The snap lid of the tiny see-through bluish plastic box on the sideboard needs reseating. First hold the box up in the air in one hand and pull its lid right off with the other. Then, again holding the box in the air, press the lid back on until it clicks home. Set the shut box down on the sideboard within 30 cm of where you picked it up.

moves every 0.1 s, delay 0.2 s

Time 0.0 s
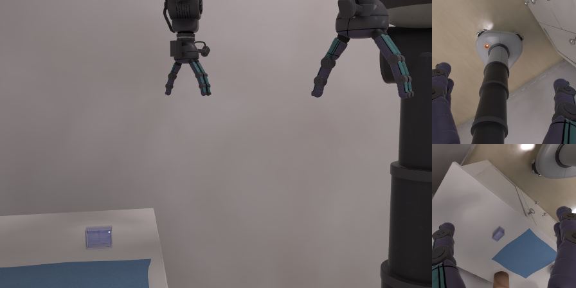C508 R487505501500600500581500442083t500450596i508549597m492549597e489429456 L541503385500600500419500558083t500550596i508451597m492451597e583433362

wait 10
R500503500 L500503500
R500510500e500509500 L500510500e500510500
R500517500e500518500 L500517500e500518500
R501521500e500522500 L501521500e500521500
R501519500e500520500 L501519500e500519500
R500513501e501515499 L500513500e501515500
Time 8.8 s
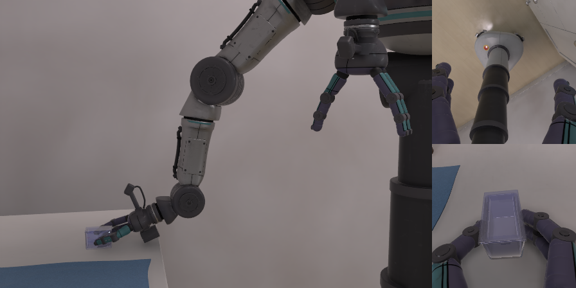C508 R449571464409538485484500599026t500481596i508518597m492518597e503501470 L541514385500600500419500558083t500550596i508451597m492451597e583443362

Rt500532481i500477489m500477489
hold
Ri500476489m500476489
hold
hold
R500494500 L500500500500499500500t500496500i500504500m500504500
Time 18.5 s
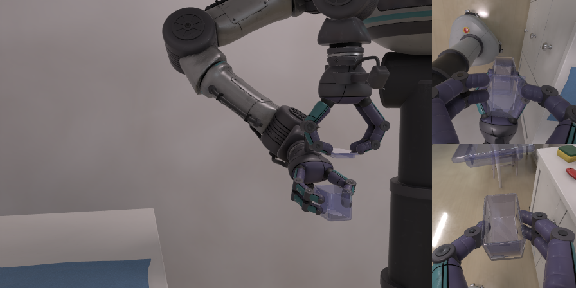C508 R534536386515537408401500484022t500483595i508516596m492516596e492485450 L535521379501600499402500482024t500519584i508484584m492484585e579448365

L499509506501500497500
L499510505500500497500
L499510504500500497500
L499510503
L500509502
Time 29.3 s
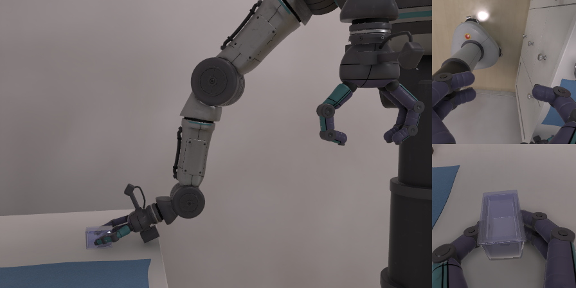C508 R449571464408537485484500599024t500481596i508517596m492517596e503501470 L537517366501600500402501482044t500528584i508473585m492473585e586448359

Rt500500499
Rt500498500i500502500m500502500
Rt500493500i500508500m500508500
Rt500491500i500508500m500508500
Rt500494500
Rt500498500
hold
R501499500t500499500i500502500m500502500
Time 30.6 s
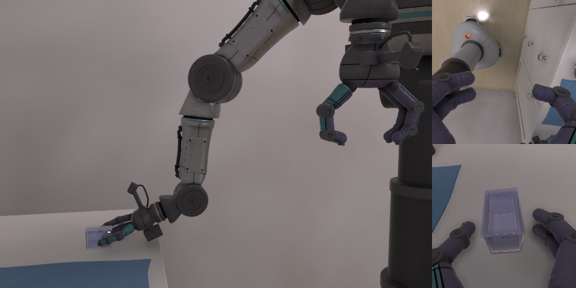C508 R451570464408537485484500599052t500468596i508531597m492531597e502500471 L537517366501600500402501482044t500528584i508473585m492473585e586448359

R522484504t500498500
R521481504
R519480503
R514484503
R509489502
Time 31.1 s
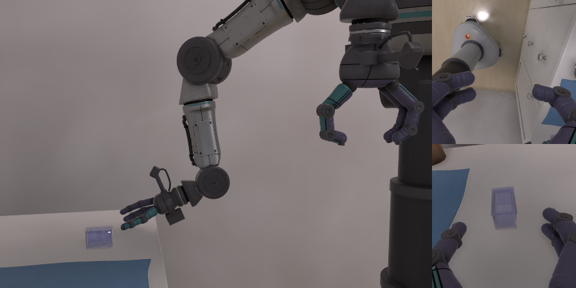C508 R461562466408537485484500599065t500461596i508538597m492538596e497492476 L537517366501600500402501482044t500528584i508473585m492473585e586448359

R504494501
hold
hold
hold
hold
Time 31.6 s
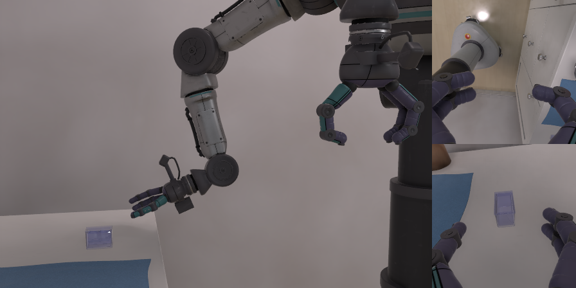C508 R464558466408537485484500599065t500461596i508538597m492538596e495488479 L537517366501600500402501482044t500528584i508473585m492473585e586448359

hold
hold
hold
hold
hold
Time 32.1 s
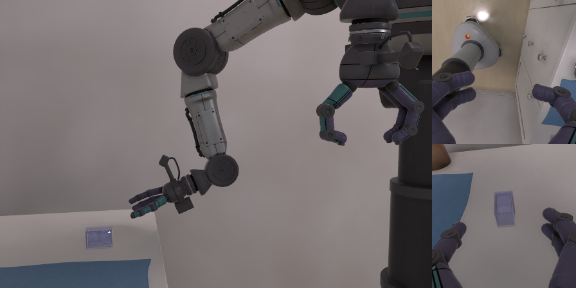C508 R464558466409537485484500599065t500461596i508538597m492538596e495488479 L537517366501600500402501482044t500528584i508473585m492473585e586448359

done
